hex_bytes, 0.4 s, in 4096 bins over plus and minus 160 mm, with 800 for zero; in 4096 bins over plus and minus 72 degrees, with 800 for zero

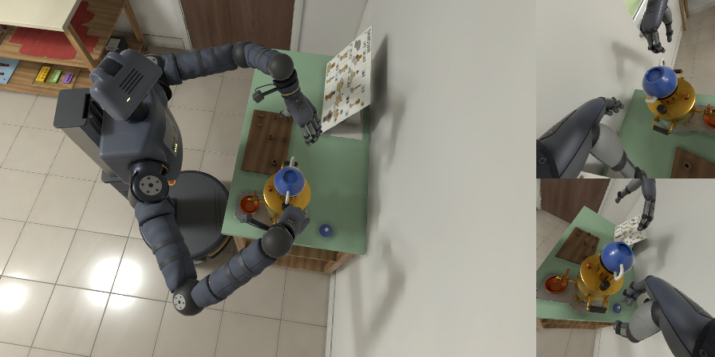R 72 981 277, 0 100 0, 51 0 86, 34, tips 15 22 125, 23 71 125, 7 71 126, -10 40 66, -21 39 59. L 104 924 583, 1 100 6, -66 -4 75, 96, tips 15 18 119, 21 -111 120, 4 -113 122, -13 -113 118, -28 -110 98. Base. Camera 1313, 1 92 40, 100 -1 0

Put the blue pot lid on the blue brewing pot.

7DB83985E8008007F9A6E7FF8137FA8008008008008008008008008008008008007F587482C80380680000F8008008008008008008008008008008008008008008008018007FF
